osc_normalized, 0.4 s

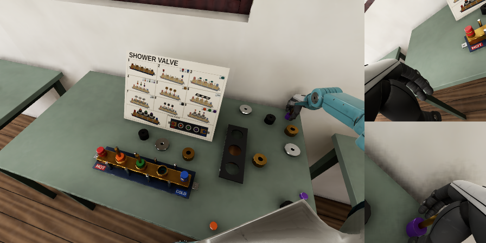R 467 -672 28, 0 0 -100, 82 -57 -1, 41, tips 15 19 124, 24 75 125, 6 75 125. L 346 393 179, 0 0 -100, -99 15 0, 29, tips 15 -25 124, 24 -69 125, 7 -69 126. Base. Head -19 50. Camera 110 -25 622, 61 -20 -77, -32 -95 0

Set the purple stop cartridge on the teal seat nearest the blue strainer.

[0.000, 0.000, 0.000, 0.000, 0.000, 0.000, 0.34, 0.000, 0.031, 0.000, -0.003, -0.026, 0.000, 0.000, -0.030, -0.004, 0.000, 0.000, 0.000, 0.000, 0.000, 0.000, 0.39, 0.000, 0.000, 0.000, 0.000, 0.000, 0.000, 0.000, 0.000, 0.000, 0.000, 0.000, 0.000, 0.000, 0.000]
